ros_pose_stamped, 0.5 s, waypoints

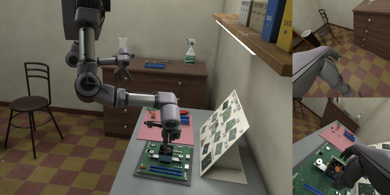R 370 -410 95, 1 1 -100, 32 95 1, 74, tips 14 3 124, 25 92 125, 5 92 125, -11 40 62, -28 39 54. L 219 359 139, 39 3 -92, 69 -67 27, 96, tips 15 12 123, 26 -105 124, 5 -106 125, -16 -106 122, -40 -102 103. Base. Camera 143 -1356 713, 12 92 -38, 99 -11 4
right_pose: {position: {x: 0.3699, y: -0.4105, z: 0.0947}, orientation: {x: 0.160, y: 0.987, z: 0.004, w: 0.006}}
right_gripper: {position: 0.0742}
right_thumb: {thumb_x: 0.0145, thumb_y: 0.0029, thumb_z: 0.1242}
right_index: {index_x: 0.0246, index_y: 0.0921, index_z: 0.1254}
right_middle: {middle_x: 0.0050, middle_y: 0.0919, middle_z: 0.1255}
right_ring: {ring_x: -0.0114, ring_y: 0.0404, ring_z: 0.0622}
right_little: {little_x: -0.0275, little_y: 0.0394, little_z: 0.0544}
left_pose: {position: {x: 0.2188, y: 0.3593, z: 0.1392}, orientation: {x: 0.895, y: 0.401, z: 0.185, w: 0.069}}
left_gripper: {position: 0.0960}
left_thumb: {thumb_x: 0.0150, thumb_y: 0.0120, thumb_z: 0.1231}
left_index: {index_x: 0.0259, index_y: -0.1054, index_z: 0.1244}
left_middle: {middle_x: 0.0050, middle_y: -0.1062, middle_z: 0.1253}
left_ring: {ring_x: -0.0161, ring_y: -0.1064, ring_z: 0.1217}
left_little: {little_x: -0.0397, little_y: -0.1020, little_z: 0.1032}
base: {forward: 0.0000, left: 0.0000, turn_left: 0.000}

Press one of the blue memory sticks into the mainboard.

right_pose: {position: {x: 0.3851, y: -0.4210, z: 0.1285}, orientation: {x: 0.203, y: 0.968, z: -0.044, w: 0.142}}
right_gripper: {position: 0.0692}
right_thumb: {thumb_x: 0.0145, thumb_y: 0.0049, thumb_z: 0.1242}
right_index: {index_x: 0.0246, index_y: 0.0891, index_z: 0.1254}
right_middle: {middle_x: 0.0050, middle_y: 0.0889, middle_z: 0.1255}
right_ring: {ring_x: -0.0114, ring_y: 0.0403, ring_z: 0.0663}
right_little: {little_x: -0.0274, little_y: 0.0380, little_z: 0.0594}
left_pose: {position: {x: 0.2189, y: 0.3590, z: 0.1390}, orientation: {x: 0.895, y: 0.401, z: 0.185, w: 0.068}}
